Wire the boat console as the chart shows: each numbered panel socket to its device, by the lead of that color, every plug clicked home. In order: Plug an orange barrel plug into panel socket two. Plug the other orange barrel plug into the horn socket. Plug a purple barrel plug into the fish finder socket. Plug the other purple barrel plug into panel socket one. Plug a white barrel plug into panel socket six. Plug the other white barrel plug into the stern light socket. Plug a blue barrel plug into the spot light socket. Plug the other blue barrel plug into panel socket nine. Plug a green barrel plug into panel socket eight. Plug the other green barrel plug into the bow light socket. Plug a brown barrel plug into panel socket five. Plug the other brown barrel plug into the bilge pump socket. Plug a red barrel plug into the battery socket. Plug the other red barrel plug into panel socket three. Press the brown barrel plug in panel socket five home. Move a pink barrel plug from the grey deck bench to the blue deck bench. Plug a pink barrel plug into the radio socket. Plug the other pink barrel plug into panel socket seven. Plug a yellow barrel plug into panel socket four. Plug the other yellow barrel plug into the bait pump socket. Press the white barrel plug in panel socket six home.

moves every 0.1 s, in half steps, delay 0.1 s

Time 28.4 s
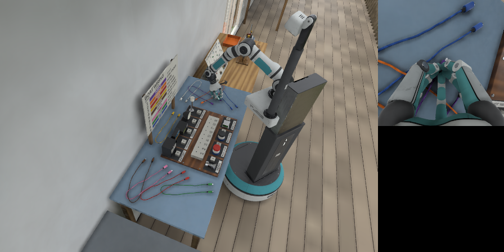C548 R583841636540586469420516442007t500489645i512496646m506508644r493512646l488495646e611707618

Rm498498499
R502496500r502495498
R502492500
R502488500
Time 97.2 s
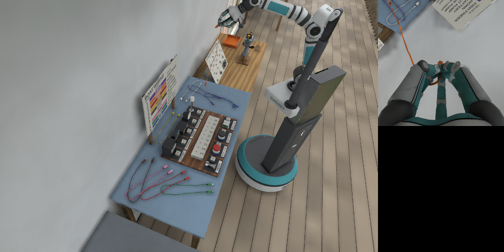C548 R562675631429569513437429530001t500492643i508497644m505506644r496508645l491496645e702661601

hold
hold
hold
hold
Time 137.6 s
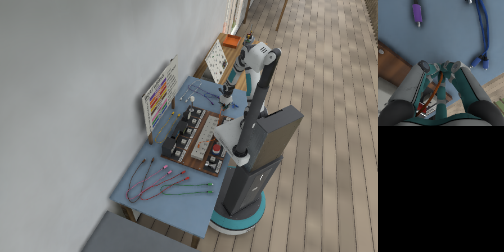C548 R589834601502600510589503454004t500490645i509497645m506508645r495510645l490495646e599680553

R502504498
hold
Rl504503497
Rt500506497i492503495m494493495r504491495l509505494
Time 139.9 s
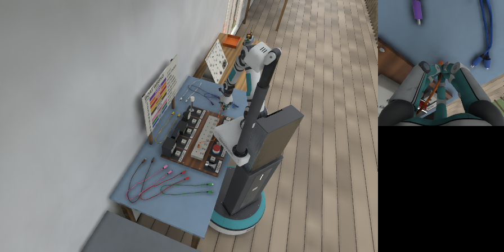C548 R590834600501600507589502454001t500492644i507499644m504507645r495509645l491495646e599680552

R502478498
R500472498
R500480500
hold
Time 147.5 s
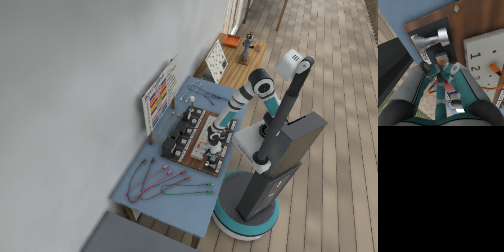C548 R556825475511599503507496600001t500492644i506500643m502508644r494508646l492494646e596672480

R506500511t500520485i474507477m485475475r519474473l529514473
R510500519t500523482i471508473m483472471r522472468l533515468
R510500523r522471468
R510498523t500524481i470508471m483471469r522471466l533516467
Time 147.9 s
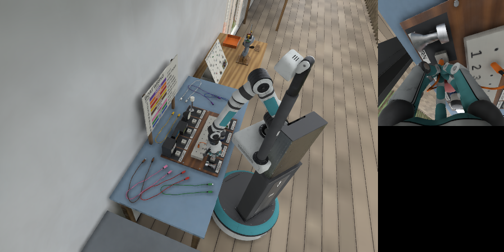C548 R557826477511599503507496600001t500493644i505500643m502508644r493508646l492494645e596672481

R509494515m482470468r523470465l534516466
R504488501t500526479i468508468m482468465r525469462l536516463
R495476485t500524481i470508472m483470469r524471466l534515467
R487468474t500498501i502497502m503498500r504499498l502503499
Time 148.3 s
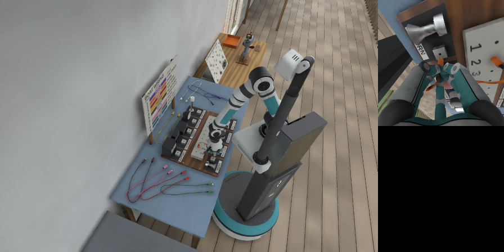C548 R559824480511599503507496600002t500493644i505500642m501508644r492507646l491495646e597671482

R492476479t500507496i491501495m496487493r512488490l514507491
R499492492500500498500t500516489i479505484m489477482r519478479l526511479
Rt500517488i478506482m487478480r518477478l526512478
Rt500519486i475507478m485476477r520475474l529513474
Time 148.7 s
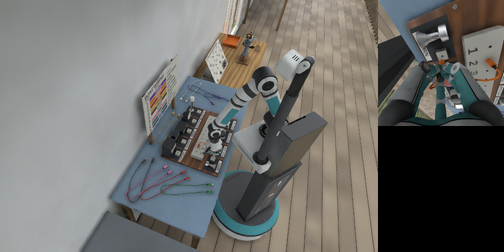C548 R557820476512599503507496600001t500492645i505499643m502507644r493508646l491494646e600670481

hold
R502504502
R504512501
R504516501
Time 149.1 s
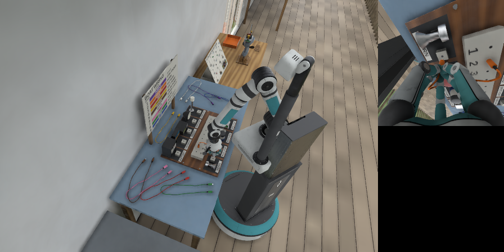C548 R557821476512599503507496600000t500493644i505499643m502507644r492507646l492494646e599670481

R504516501
R504512501
R502508502
R505508503
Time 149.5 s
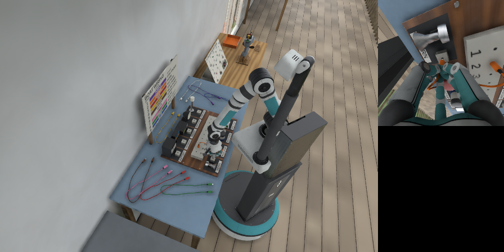C548 R557824476512599503507496600000t500493644i505499643m502507644r492507646l491494646e596672480

R503508504
R502508502
R500508500t500520485i474508477m485475475r522474472l531514472
R496508499t500523482i471509472m483472470r524471467l534515467
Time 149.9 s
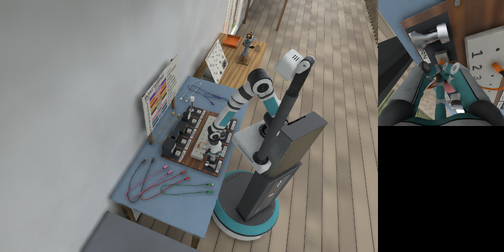C548 R558826477512599503507496600001t500493644i505499643m502507644r492507646l492494646e595673480

R494508499t500525479i468510467m481470465r525469462l537516462
R496516499t500526478i467510465m480469463r526467460l538517460
R500522500
R502522502r526468460
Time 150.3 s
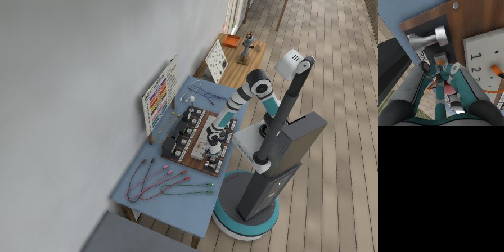C548 R556827476512599503507496600000t500493644i505500642m501507644r492507645l492494646e593673480

R502520502
hold
R502518502
R503508504
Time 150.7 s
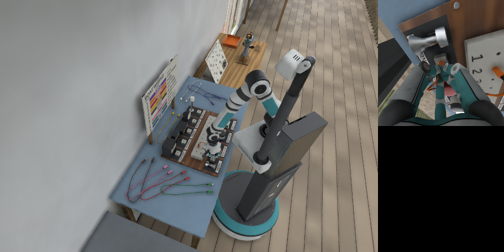C548 R556828476513599503506496600001t500494643i504501642m500508643r492507645l491494645e592674480

R503498504
R504496501
Ri468508467
hold
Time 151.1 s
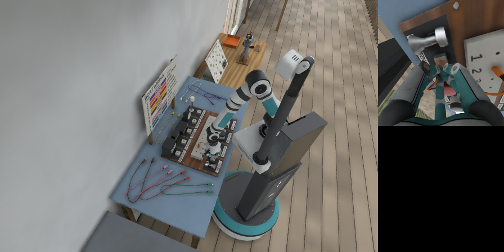C548 R556828476512599503507496600001t500493643i504501642m499508643r491506646l491494646e593674480

Ri468508467
hold
R502504502
R500508502m482468465r527469461l536517461
R502504502t500517486i477505479m487476476r521476473l528514473
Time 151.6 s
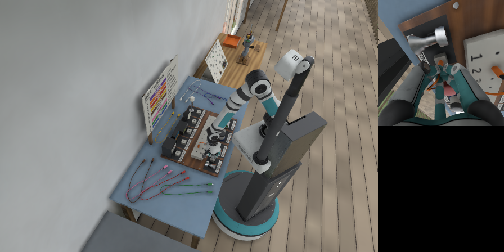C548 R556828476512599503506496600001t500494643i504501642m499508643r491506645l492493645e593674480

R502502502t500500497i498498496m500495494r508494492l507506492
R502500502t500487502i515493504m510509502r497509500l490500500
R502496502t500485504i518492506m512511504r496512502l487500502
R502492500t500487504i517493506m511509504r496513502l487500502
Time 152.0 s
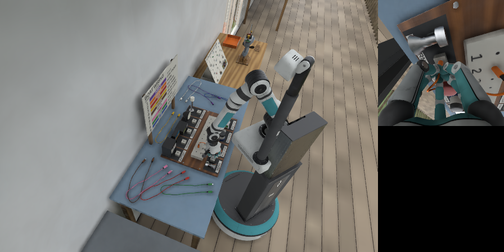C548 R556828477512599503507496600010t500486644i510497643m504511643r490509644l488493644e593674480

R502492500t500495502i507497503r498507502l493500502
R500492500i501500501m503501501r499502501l498500501
R500490502r500499500
R502482502t500501500l501500500
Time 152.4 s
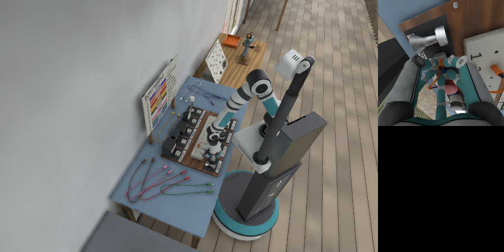C548 R556827477512599503507496600028t500478647i521493647m512517646r487519647l478493647e594673480

R504474499
R502462500
R502458500
R502472502
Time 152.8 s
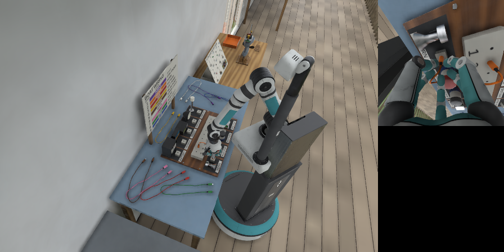C548 R556821477512599503507496600027t500479647i520493647m513518647r487518647l479493647e599670481

hold
hold
hold
hold
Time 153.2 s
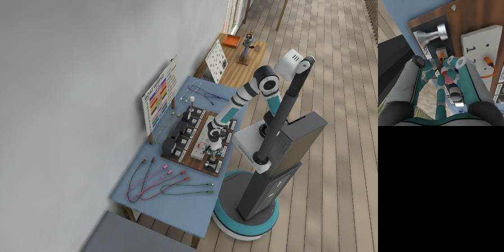C548 R556818477512599503507496600027t500479647i520493647m513518647r487518647l479493647e602669481

R502494500
R502484500e500486500
R502474500e496474499
R500466502e494466499
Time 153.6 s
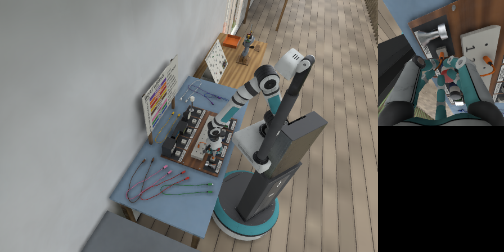C548 R556815477512599503507496600027t500479647i520493647m513518647r487518647l479493647e602667481

R500458502e500462500
R502450500e508456501
R504452499e506458501
R502458502e500460500
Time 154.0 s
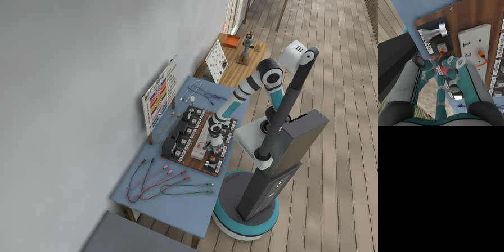C548 R556804476512599503507496600027t500479647i520493647m513518647r487518647l479493647e604656481

R502460502e498462500
R502462500e496462499
R502462500e496462499
R502458502e500460500
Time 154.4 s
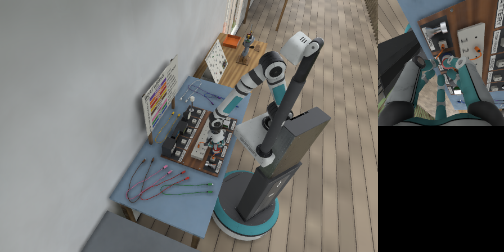C548 R556797476512599503507496600027t500479647i520493647m513518647r487518647l479493647e604650481

R502458502e500460500
R502462502e496462499
R502460500e496462499
R502460500e496460499
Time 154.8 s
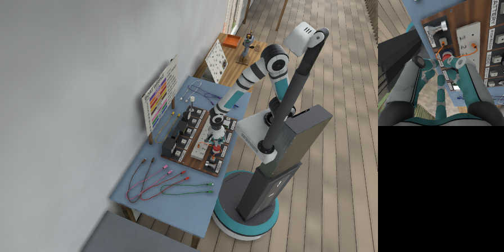C548 R556788477512599503507496600027t500479647i520493647m513518647r487518647l479493647e604641481

R502458500e498460498
R502458502e498460500
R502458502e498460500
R502460502e498460498
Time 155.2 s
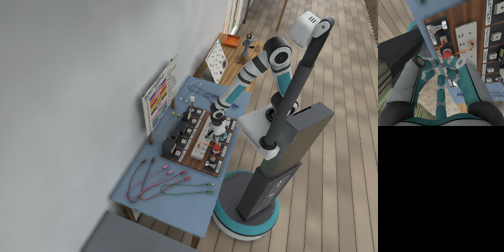C548 R556779477512599503507496600027t500479647i520493647m513518647r487518647l479493647e604632481

R502460500e496462499
R502460500e498460498
R502458502e500460500
R502458502e500460500
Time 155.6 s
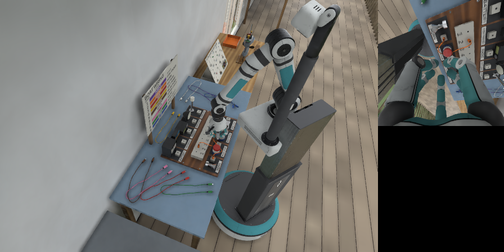C548 R556770476512599503507496600027t500479647i520493647m513518647r487518647l479493647e603623481

R502460502e498462498
R502464500e494464499
R502472500e487466498
R502480500e487476498
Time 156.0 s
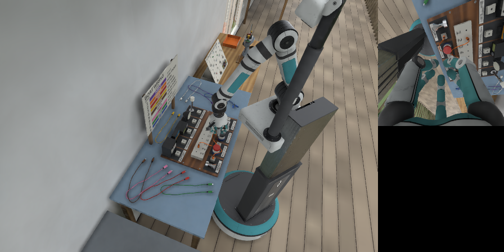C548 R556762477512599503507496600027t500479647i520493647m513518647r487518647l479493647e603615481

Re494488499
R502496502
hold
hold
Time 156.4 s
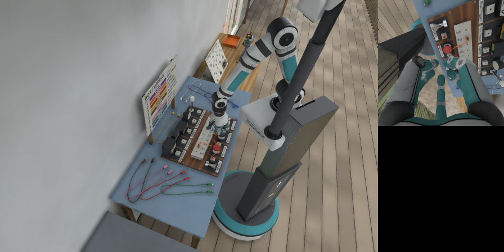C548 R556761477512599503507496600027t500479647i520493647m513518647r487518647l479493647e602611481

hold
B502499500
B507497500
B516494500
B526491500
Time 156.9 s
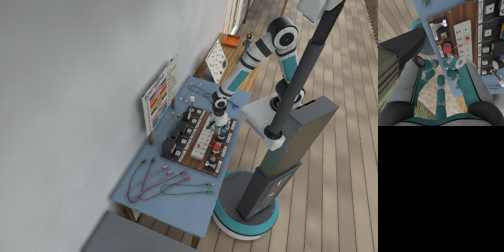C548 R556760478512599503507496600027t500479647i520493647m513518647r487518647l479493647e601611485

B535487500
B542484500
R501498504 B546483500
B549482500
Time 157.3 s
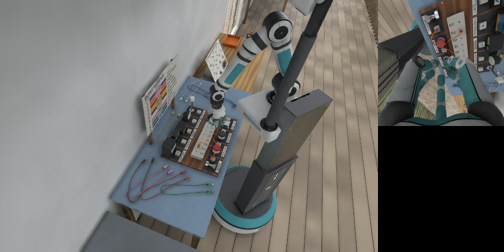C548 R554760496512599503507496600027t500479647i520493647m513518647r487518647l479493647e599611503

B549482500
B548482500
B544483500
B539486500
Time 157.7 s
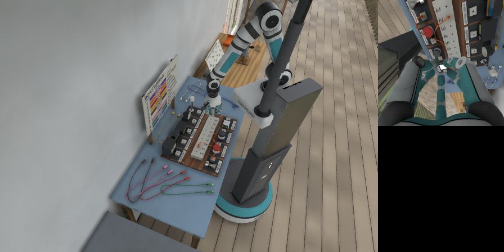C548 R550760519512599503507496600027t500479647i520493647m513518647r487518647l479493647e595611525

B532489500
B524491500
B514494500
hold
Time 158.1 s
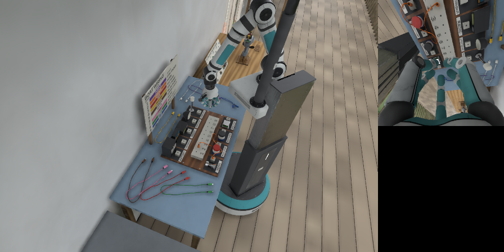C548 R548761532512599503507496600027t500479647i520493647m513518647r487518647l479493647e593611536

hold
B501500500
B502499500
B503499500
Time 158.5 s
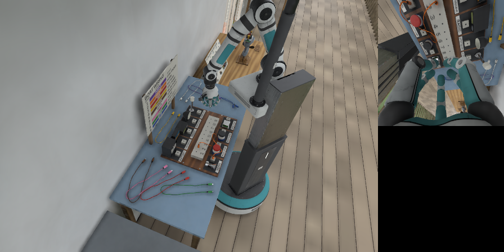C548 R548760532512599503507496600027t500479647i520493647m513518647r487518647l479493647e593611537

B504499500
B505498500
B506498500
B507498500
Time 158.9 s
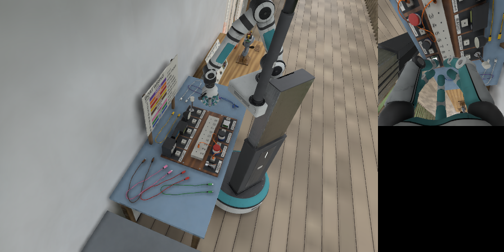C548 R547760534512599503507496600027t500479647i520493647m513518647r487518647l479493647e593611539

B507497500
B507497500
B508497500
B509497500
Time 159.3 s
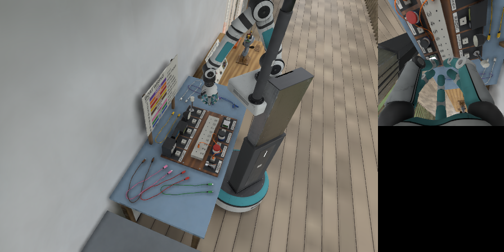C548 R547760538512599503507496600027t500479647i520493647m513518647r487518647l479493647e593611542

B509497500
B509497500
B509496500
B510496500
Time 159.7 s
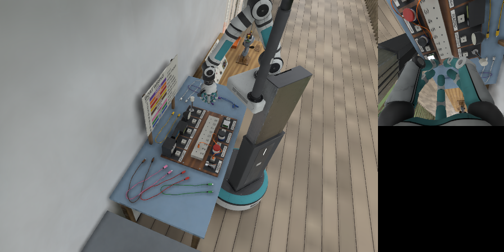C548 R546760542512599503507496600027t500479647i520493647m513518647r487518647l479493647e592611546

B510496500
B510496500
B510496500
B510497500
